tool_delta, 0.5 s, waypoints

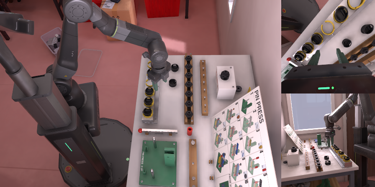R -19 1056 771, 0 100 0, 69 0 72, 56. Base. Camera 1155, -9 82 56, 99 11 0

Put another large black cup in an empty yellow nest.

R499585547500500557500
